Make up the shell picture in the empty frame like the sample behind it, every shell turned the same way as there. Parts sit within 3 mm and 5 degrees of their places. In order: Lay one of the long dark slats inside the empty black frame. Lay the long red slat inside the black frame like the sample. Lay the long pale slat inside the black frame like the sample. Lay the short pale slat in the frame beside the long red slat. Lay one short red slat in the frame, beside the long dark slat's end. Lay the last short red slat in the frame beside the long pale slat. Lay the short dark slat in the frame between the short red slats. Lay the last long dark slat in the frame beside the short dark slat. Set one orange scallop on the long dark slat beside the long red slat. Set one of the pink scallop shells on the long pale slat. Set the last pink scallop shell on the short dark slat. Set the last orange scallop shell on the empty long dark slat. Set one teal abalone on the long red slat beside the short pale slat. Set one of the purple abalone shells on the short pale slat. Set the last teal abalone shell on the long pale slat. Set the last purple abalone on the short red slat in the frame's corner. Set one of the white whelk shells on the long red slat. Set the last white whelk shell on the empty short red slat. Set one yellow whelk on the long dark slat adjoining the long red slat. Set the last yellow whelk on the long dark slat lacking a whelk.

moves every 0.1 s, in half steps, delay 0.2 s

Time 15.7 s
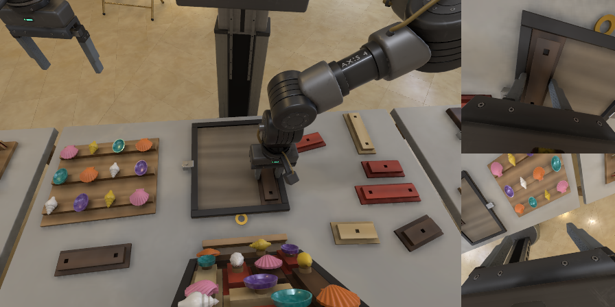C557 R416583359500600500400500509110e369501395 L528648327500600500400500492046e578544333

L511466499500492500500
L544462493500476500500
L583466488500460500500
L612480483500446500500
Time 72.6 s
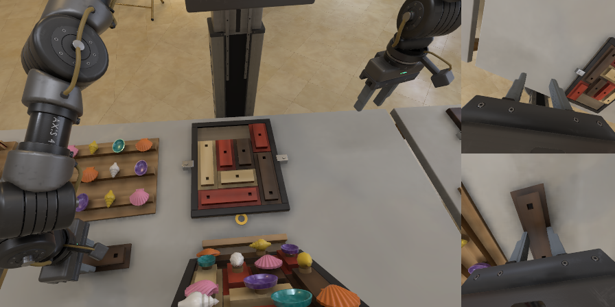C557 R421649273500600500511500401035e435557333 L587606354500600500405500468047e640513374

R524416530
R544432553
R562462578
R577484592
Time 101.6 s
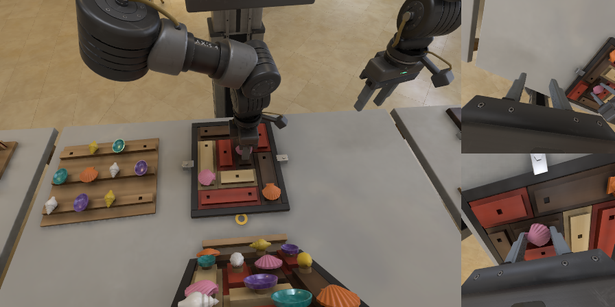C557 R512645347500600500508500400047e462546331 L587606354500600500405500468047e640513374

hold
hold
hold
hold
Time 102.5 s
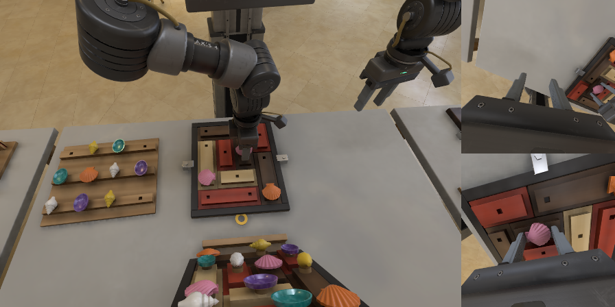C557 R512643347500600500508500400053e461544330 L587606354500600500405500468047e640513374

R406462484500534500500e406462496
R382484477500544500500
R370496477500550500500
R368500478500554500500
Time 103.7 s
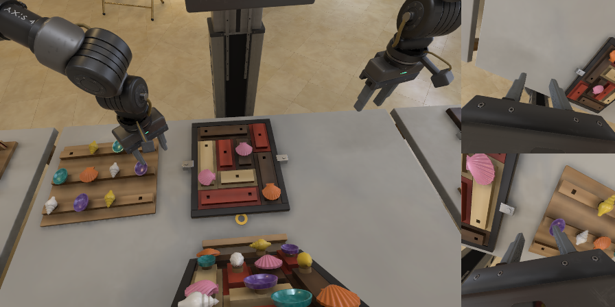C557 R447634335500600500422500437058e395536347 L587606354500600500405500468047e640513374

R371500479501548502500
R378502479501542502500
R401506483500532500500e466496545
R430510486498518501500
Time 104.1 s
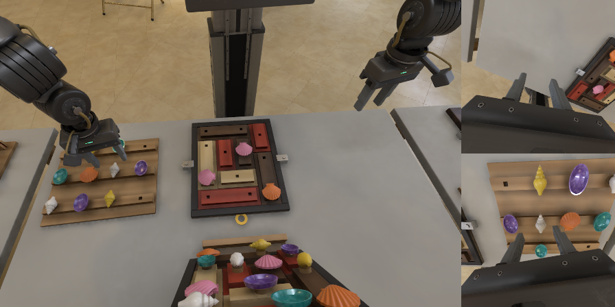C557 R416634329500600500403500476058e375535366 L587605354500600500405500468047e640513374

R464512493498508501500
R489514497
R500512500
R503510501
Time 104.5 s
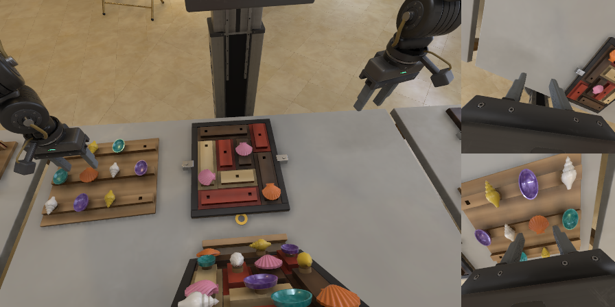C557 R404636327500600500401500488058e373535369 L587605354500600500405500468047e640513374

hold
R500502500
hold
hold
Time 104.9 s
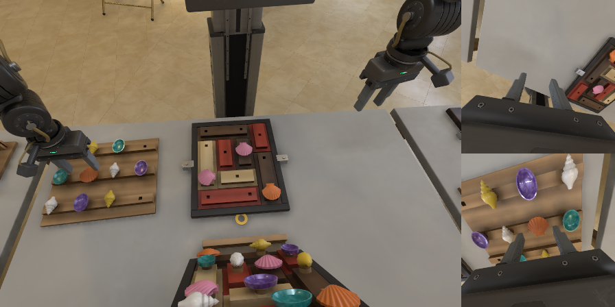C557 R404638327500600500401500488058e373536369 L587606354500600500405500468047e640513374

R499518498
R499538498
R500542500
R500532500
R500520500
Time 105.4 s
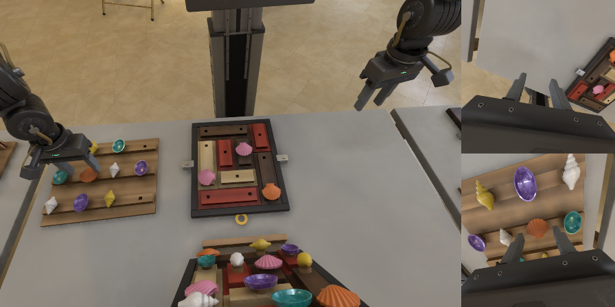C557 R404643327500600500401500488058e374539367 L587605354500600500405500468047e640513374

R501510502500500500487
hold
hold
hold
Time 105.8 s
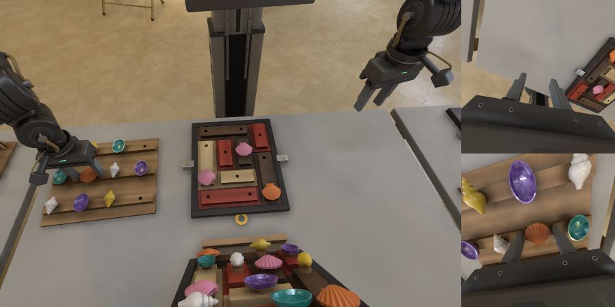C557 R404647327500600500401500488057e375541367 L587605354500600500405500468047e640513374

R500498500
R500492500
R500482500
R500464500500498500500
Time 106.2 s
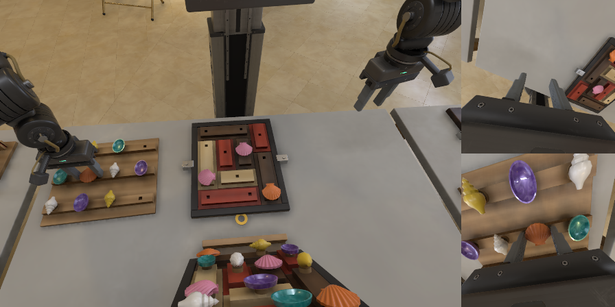C557 R404646327500600500401500488049e375540367 L587606354500600500405500468047e640513374

R506448503500492500500
R534442515500462500500
R562448529501430502500e506472490
R579466538501412502500e515476478
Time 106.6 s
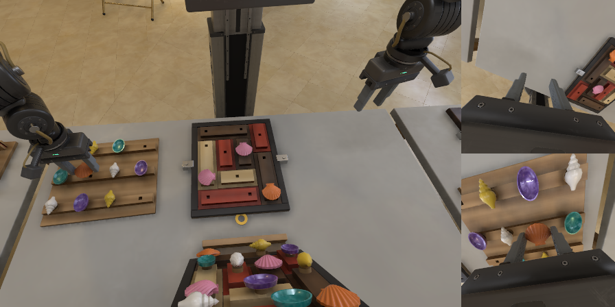C557 R405638327501600499401500483049e373538369 L587605354500600500405500468047e640513374

R584484540501410502500e523488467
R583496541502408499500e526498465
R579498538502406499500e532500459
R576500537502408499500e539500455
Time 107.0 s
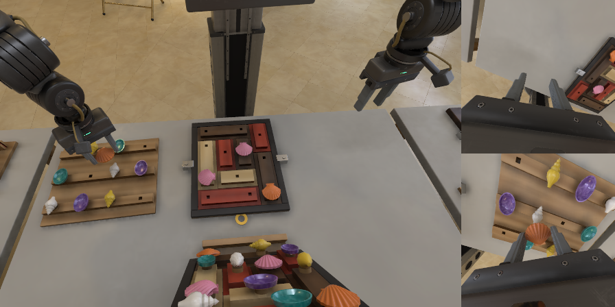C557 R423632336500600500437499423049e377533363 L588606354500600500405500468047e640513374

R575500536500408500500e544500452
R575500536500408500500e550500451
R573500537500408500500e555502451
R573500537502408499500e561504449
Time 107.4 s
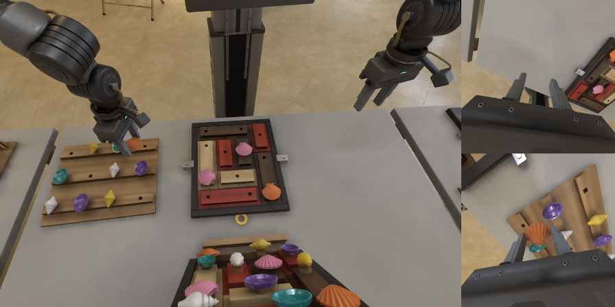C557 R437632343500600500491500400049e384533356 L587605354500600500405500468047e640513374

R572500535502408499500
R575500536500408500500
R578500536500408500500
R582500539500406500500
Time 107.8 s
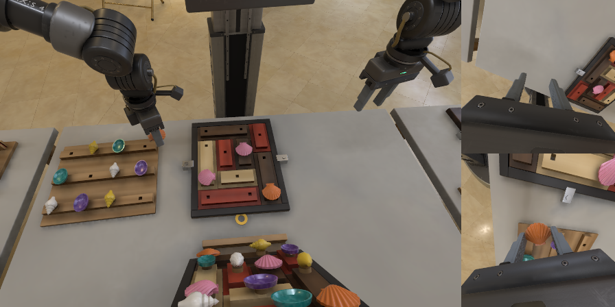C557 R454632351500600500562500421049e401535343 L587605354500600500405500468047e640513374

R585500541502406499500e609508453
R588506542500408500500e622514456
R588512542500416500500e628522467
R571522536500442500500e600530478
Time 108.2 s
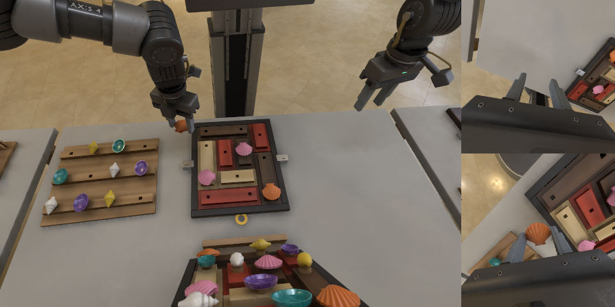C557 R469632359500600500595500470049e418537335 L587605354500600500405500468047e640513374

R550530524501468497500
R523530512501486497500
R506524503
R500518500
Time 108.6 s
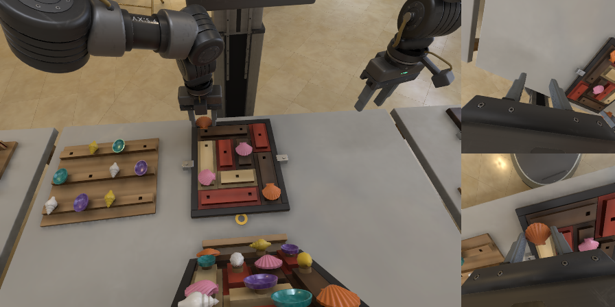C557 R483637365500600500600500508049e439543330 L588606354500600500405500468047e640513374

R500512500
hold
hold
hold
